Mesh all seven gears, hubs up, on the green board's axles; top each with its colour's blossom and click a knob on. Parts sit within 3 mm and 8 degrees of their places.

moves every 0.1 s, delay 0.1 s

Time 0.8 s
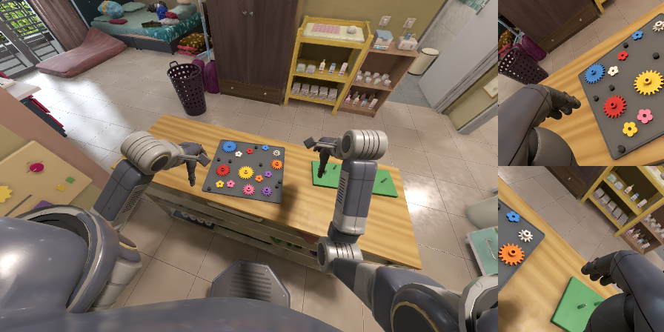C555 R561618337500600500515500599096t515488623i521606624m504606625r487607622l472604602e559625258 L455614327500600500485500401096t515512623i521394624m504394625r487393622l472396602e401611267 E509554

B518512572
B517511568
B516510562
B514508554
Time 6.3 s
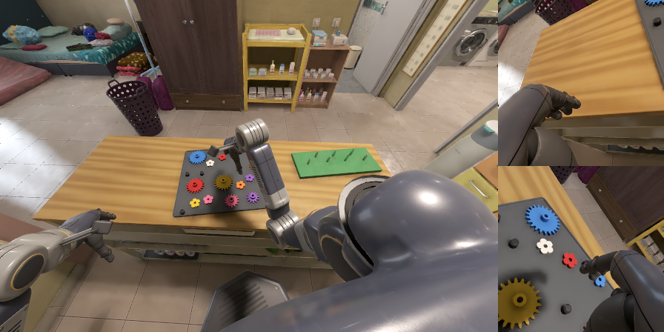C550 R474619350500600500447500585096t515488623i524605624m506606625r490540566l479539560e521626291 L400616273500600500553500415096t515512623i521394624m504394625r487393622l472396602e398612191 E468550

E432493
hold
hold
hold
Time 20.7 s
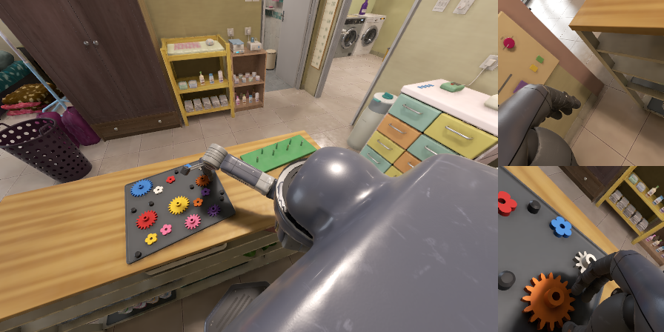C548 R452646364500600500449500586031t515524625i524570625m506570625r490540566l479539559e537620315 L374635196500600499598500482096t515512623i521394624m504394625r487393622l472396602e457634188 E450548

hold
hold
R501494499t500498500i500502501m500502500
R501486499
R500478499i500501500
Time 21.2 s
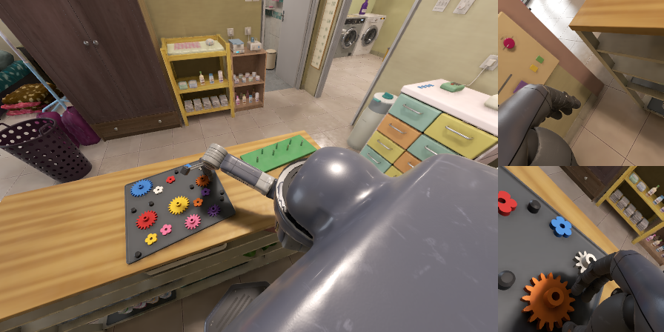C548 R453645363500600500449500586031t515524625i524570625m506570625r490540566l479539559e536619316 L374635196500600499598500482096t515512623i521394624m504394625r487393622l472396602e457634188 E450548

R500476499
R501489499
R501504499
R501507499
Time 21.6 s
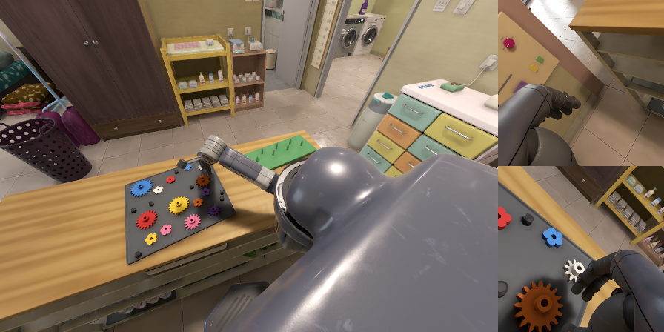C548 R452638363500600500449500586034t515522625i524571625m506572625r490540566l479539559e535617319 L374635196500600499598500482096t515512623i521394624m504394625r487393622l472396602e457634188 E450548

hold
hold
hold
R499495499
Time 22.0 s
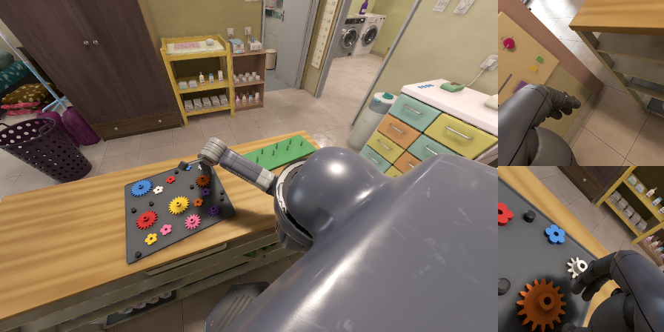C548 R453640363500600500449500586034t515522625i524571625m506572625r490540566l479539559e536618318 L374635196500600499598500482096t515512623i521394624m504394625r487393622l472396602e457634188 E450548

R497491497
R489494490
R482500486e488497506
R486506489e492499503
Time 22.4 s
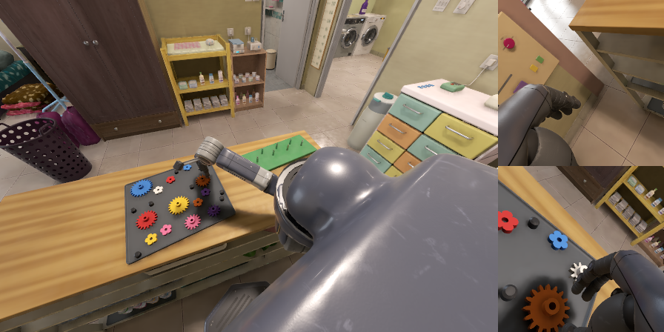C548 R449638361500600500449500586034t515522625i524571625m506572625r490540566l479539559e534617319 L374635196500600499598500482096t515512623i521394624m504394625r487393622l472396602e457634188 E450548

R494509495e498502498
R500507498
hold
hold
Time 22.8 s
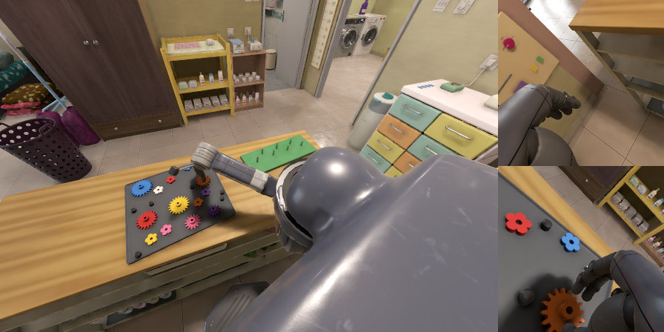C548 R446641359500600500449500586034t515522625i524571625m506572625r490540566l479539559e532617319 L375635196500600499598500482096t515512623i521394624m504394625r487393622l472396602e457634188 E450548

hold
R500504499t500505500i500496500m500495500
R499509499t500506500i500495500
R500512500i500495500m500495500
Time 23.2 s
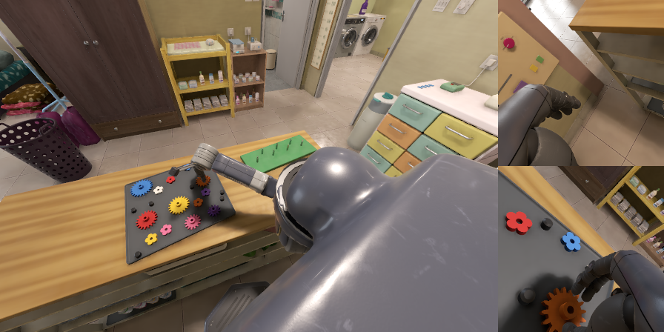C548 R446642359500600500449500586030t515524625i524569625m506569626r490540566l479539559e532618319 L375635196500600500598500482096t515512623i521394624m504394625r487393622l472396602e457634188 E450548

R500511500t500505500i500495500m500495500
R500506500t500505500i500495500m500495500
Ri500495500m500495500
Rt500505500i500495500m500494500
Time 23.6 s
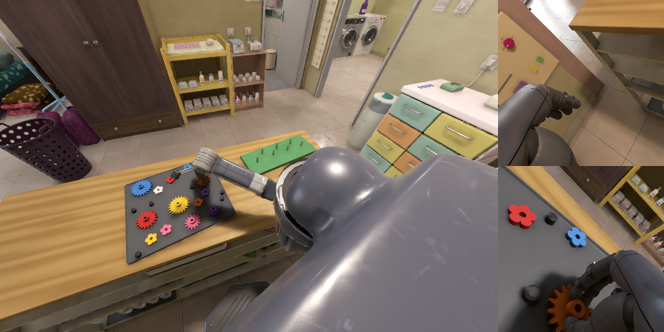C548 R446646359500600500449500586017t515531625i524563625m506563626r490540566l479539559e532619317 L375635196500600499598500482096t515512623i521394624m504394625r487393622l472396602e457634188 E450548

Rt500503500i500495500m500499500
Rt500502499i500499499m500498499
Rt500506498i499498499m500497498r500500499l500500499
Rt501511496i499496498m500494497r500500497l500500497
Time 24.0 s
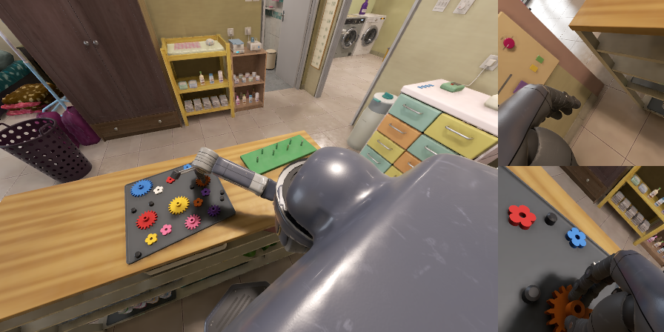C548 R446646359500600500449500586015t515531625i524561625m506562626r490540566l479539559e532619317 L375635196500600499598500482096t515512623i521394624m504394625r487393622l472396602e457634188 E450548

Rt500509497i499496499m500495498
Rr500500497
Rt500508498r500500497l501500498
Rl501501498
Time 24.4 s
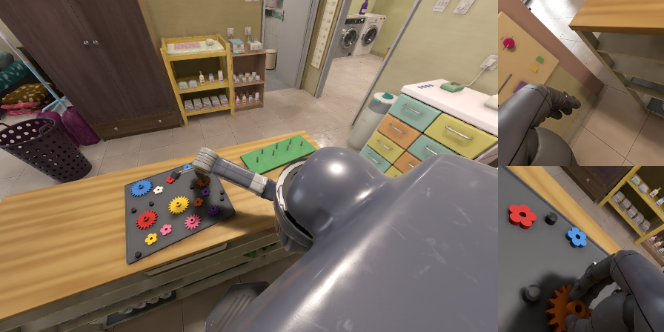C548 R446646359500600500449500586013t515532624i523560625m506561625r490540563l479539557e532619317 L375635196500600499598500482096t515512623i521394624m504394625r487393622l472396602e457634188 E450548

Rr500500497l501501498
R501498499r500500497l500500498
R501492499
R501484500r500501498l500500498
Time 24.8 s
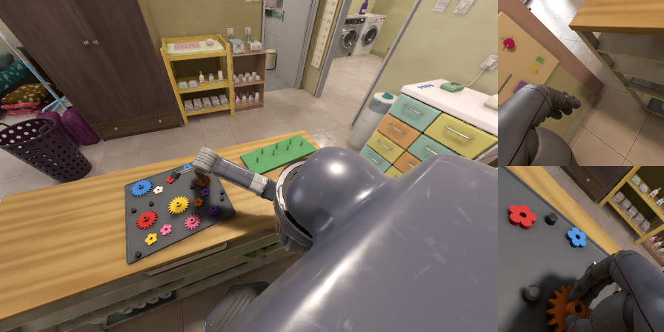C548 R446645359500600500449500586013t515532624i523560625m506561625r490540559l479540554e532619317 L375635196500600499598500482096t515512623i521394624m504394625r487393622l472396602e457634188 E450548

R502470500
R505460502e497484520
R518462508500503500500r499501499l500501499e505485516
R533471515500505500500e515492506
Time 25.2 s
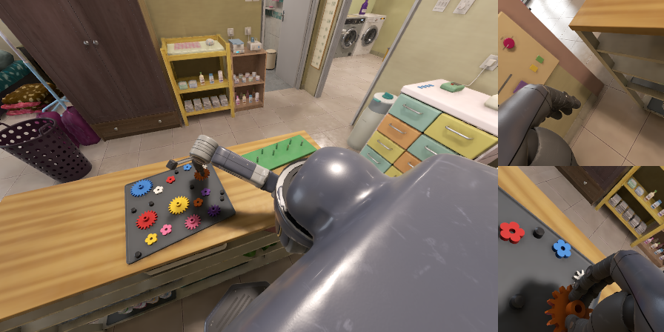C548 R448632360500600500449500586013t515532624i523560625m506561625r490541558l479540552e531615322 L375635196500600499598500482096t515512623i521394624m504394625r487393622l472396602e458634188 E450548

R544484520500506500500e522499496
R549495522500507500500r500502499e525504489
R550500523500508500500e525505485
R549500523500508500500e523503486
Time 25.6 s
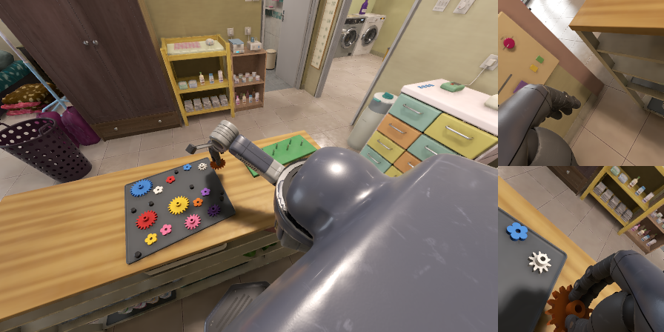C548 R467626369499600500458500591013t515532624i523560625m506561625r490542557l478541552e540614321 L374634196500600499598500482096t515512623i521394624m504394625r487393622l472396602e457634188 E450548

R549499523500507499500
R549499523500507499500
R549499523500507500500
R549500523500507500500e517498490
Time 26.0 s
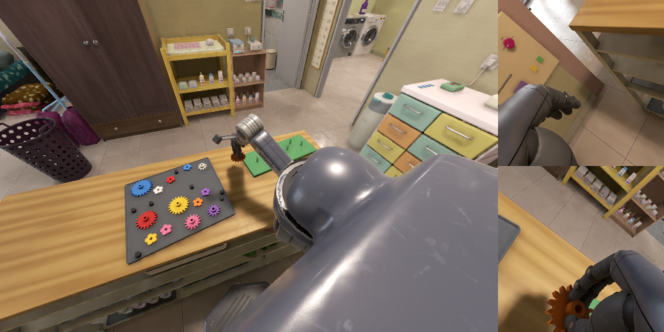C548 R488626379500600500469500595013t515532624i523560625m506561625r490543556l478541552e549615315 L374635196500600499598500482096t515512623i521394624m504394625r487393622l472396602e457634188 E450548

R550500523500508500500e517496492
R549499523501508500500e515496494
R549499522501507499500
R549499522500507499500
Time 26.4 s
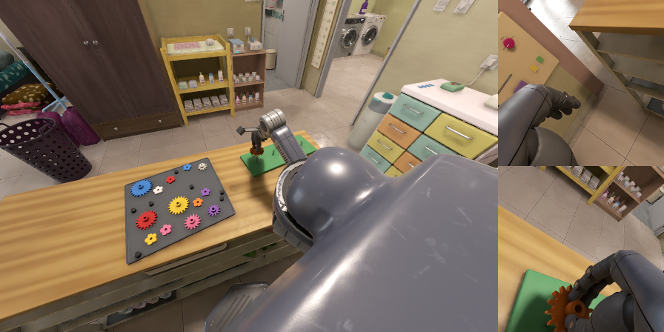C548 R510626390500600500480500598013t515532624i523560625m506561625r490543556l478541552e556614311 L374635196500600499598500482096t515512623i521394624m504394625r487393622l472396602e457634188 E450548

R546503521500507500500
R539507518501506500500t500510497i500496499m500495498l500501500
R525510511501504500500t500511497m500494498
R510512503t501512497i499495499r500500499e502501495
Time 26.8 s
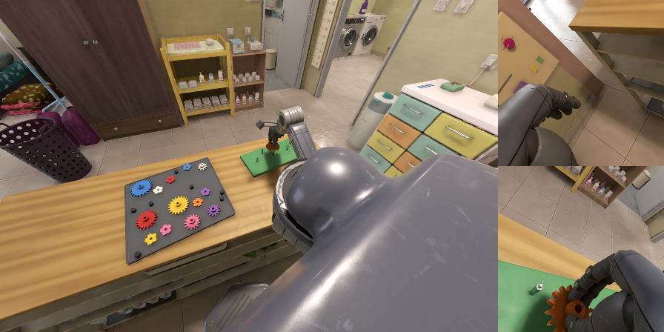C548 R528629399500600500489500599013t515532624i524560625m506561625r490543556l478542551e560613310 L374634196500600499598500482096t515512623i521394624m504394625r487393622l472396602e457634188 E450548

R502508499t501510498i499496499l500500499
Rt500507498i499497499m500495498
hold
Rl501500500
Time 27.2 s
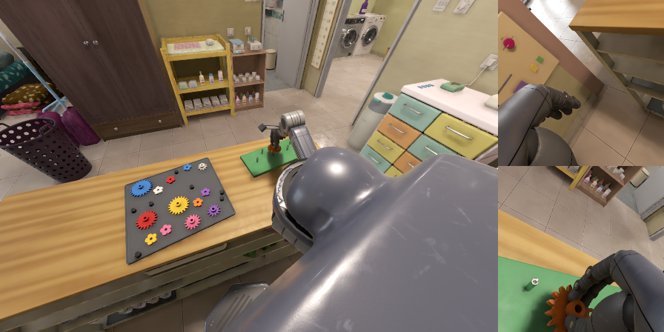C548 R529632399500600500490500599013t515532624i524560625m507561626r490543556l478542551e561613308 L374635196500600499598500482096t515512623i521394624m504394625r487393622l472396602e457634188 E450548

Rt501508498
hold
hold
R499499499
hold
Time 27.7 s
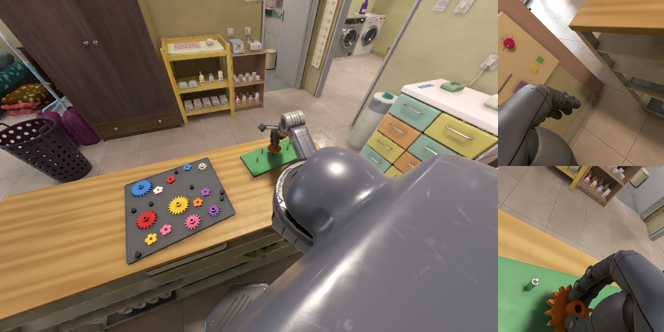C548 R529632399500600500490500599013t515532624i524560625m507561626r490543556l478542551e560613308 L374635196500600499598500482096t515512623i521394624m504394625r487393622l472396602e457634188 E450548

hold
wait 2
R500500499
R500501499
R500503498
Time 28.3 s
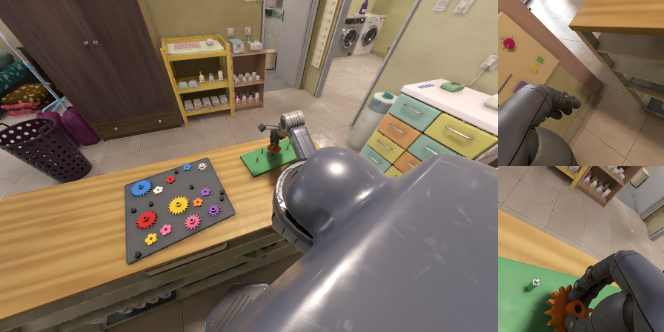C548 R529632399500600500490500599013t515532624i524560625m507561626r490543556l478542551e560614308 L374635196500600499598500482096t515512623i521394624m504394625r487393622l472396602e457634188 E450548

R500505498
R500505499
R500505499
R500504499
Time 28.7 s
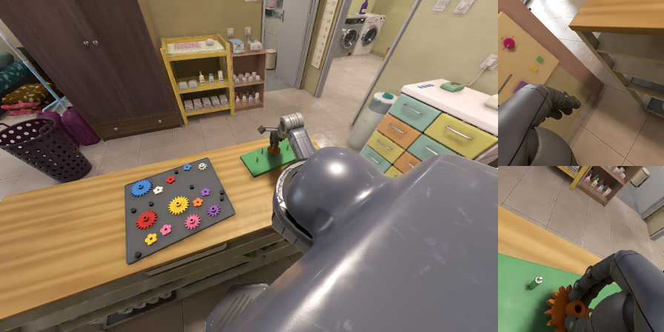C548 R529635399500600500490500599013t515532624i524560625m507561626r490543556l478542551e560614307 L374635196500600499598500482096t515512623i521394624m504394625r487393622l472396602e457634188 E450548

R501504499
R501505499
R500505499
R500504499
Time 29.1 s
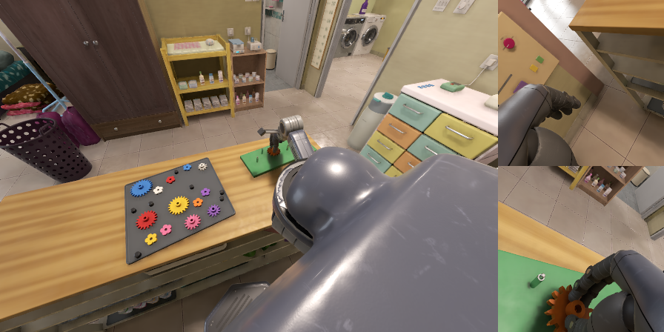C548 R529637399500600500490500599013t515532624i524560625m507561626r490543556l478542551e559615306 L374635196500600499598500482096t515512623i521394624m504394625r487393622l472396602e457634188 E450548

R500504499
R500505498
R500505498
R501504499
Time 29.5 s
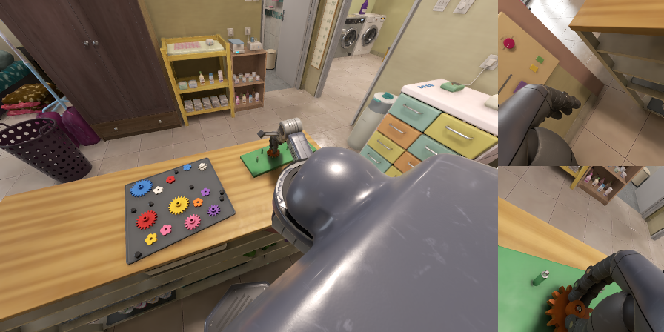C548 R529640399500600500490500599013t515532624i524560625m507561626r490543556l478542551e558616305 L374635196500600499598500482096t515512623i521394624m504394625r487393622l472396602e457634188 E450548

R500504499
R500505499
R500505499
R501505499
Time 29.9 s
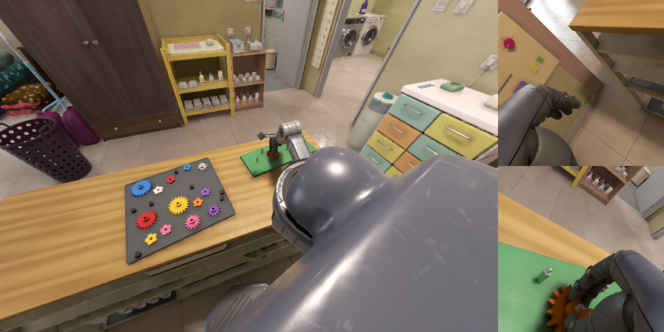C548 R529642399500600500490500599013t515532624i524560625m507561626r490543556l478542551e558617304 L374635196500600499598500482096t515512623i521394624m504394625r487393622l472396602e457634188 E450548

R501503499
hold
R500499499t501509498i500496499m499495498
hold
hold
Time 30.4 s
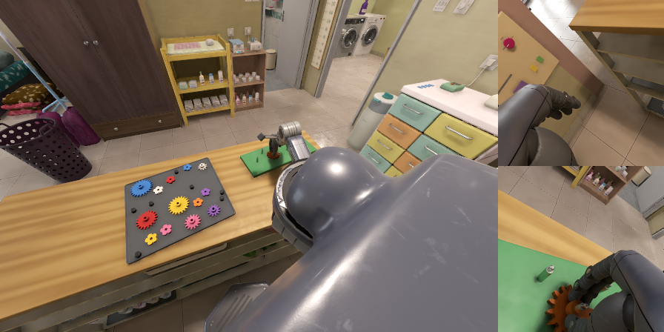C548 R529643399500600500490500599013t516532625i524560625m506561626r490543556l478542551e557618304 L374635196500600499598500482096t515512623i521394624m504394625r487393622l472396602e457634188 E450548

Rt501509497
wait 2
Rt500505499i500498499m500497499
R500498499t500500501i500499500m500499500
Rt500498500i500502500m500502500
Rt500498500i500503500m500503500
Rt500497500i500504500m500504500
Rt500496500i500504500m500504500
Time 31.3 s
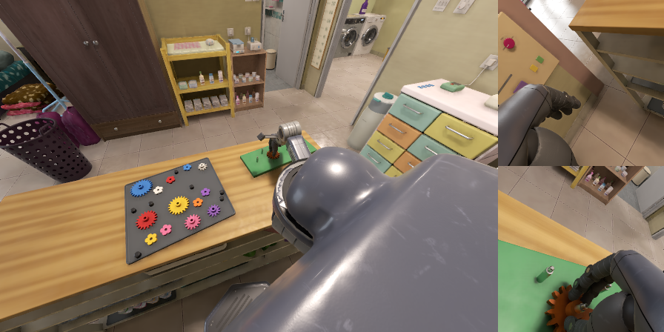C548 R529643399500600500490500599018t515530625i524562625m506564626r490543556l478542551e557618304 L374635196500600499598500482096t515512623i521394624m504394625r487393622l472396602e457634188 E450548

R501498499i500504500r500499504l500499503
R501493499t500494500i499507500m500506500
R500486499r500498507l501498506
R498473497l500499504
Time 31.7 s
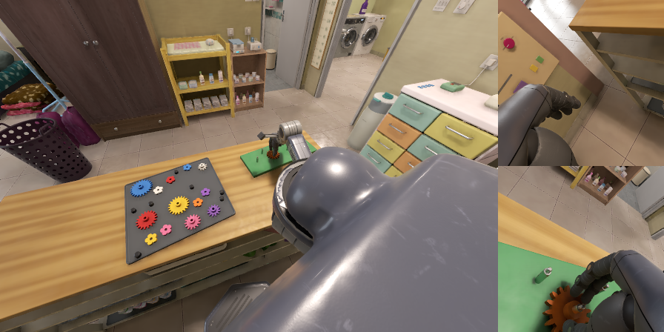C548 R529641399500600500490500599029t515525625i524569625m506569626r490542559l478541553e558617304 L374635196500600499598500482096t515512623i521394624m504394625r487393622l472396602e457634188 E450548

R493464495r500500504l500500503
R480467487500496500500r500500502l500500502
R467477478499493500500r500500502e499496506
R460488473500492500500e496501502
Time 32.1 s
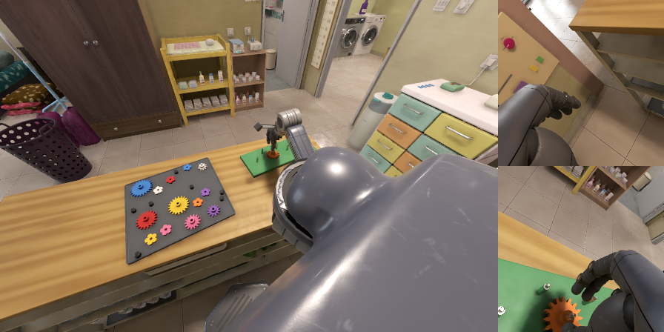C548 R523628395500600500486500599034t515523625i524571626m506572626r490541564l478540558e559614308 L374635196500600499598500482096t515512623i521394624m504394625r487393622l472396602e457634188 E450548

R457496472500492500500r500500502l500500501
R456500471500492500500
R456500472500492500500
R456500472499492500500l501499501e489503504
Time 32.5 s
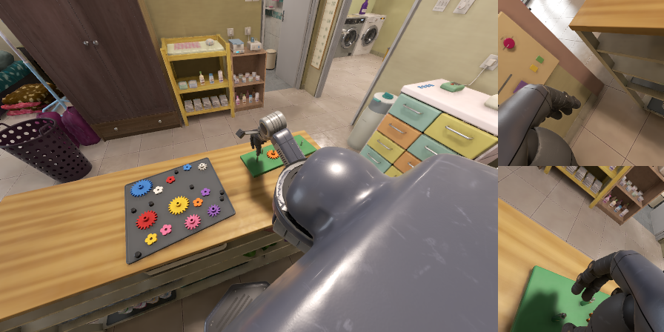C548 R504626383500600501474499597034t515523625i524571626m506572626r490541566l478540559e555616309 L374635196500600499598500482096t515512623i521394624m504394625r487393622l472396602e457634188 E450548

R456499471499493500500e489502506
R457499471500493500500e487502507
R457499470500493501500e485503507
R459499468500493501500e484502507
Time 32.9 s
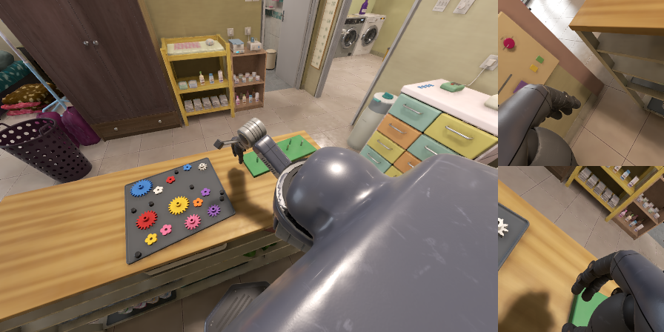C548 R485626371500600500464500593034t515523625i524571626m506572626r490541566l479539560e550618311 L374635196500600499598500482096t515512623i521394624m504394625r487393622l472396602e457634188 E450548

R460499467500492500500e484501508
R461500465500492500500e483500508
R463500463500492500500e482501508
R466499461500492500500e481501507
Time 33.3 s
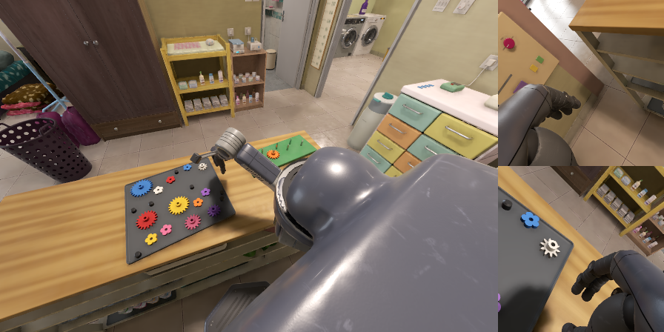C548 R467626356500600501453500588034t515523625i524571626m506572626r490541566l479539560e543619314 L374635196500600499598500482096t515512623i521394624m504394625r487393622l472396602e457634188 E450548

R468499459500491500500e481500506
R471499457499491501500e481501505
R474500455499491501500e481502503
R479500453500490500500e482502501
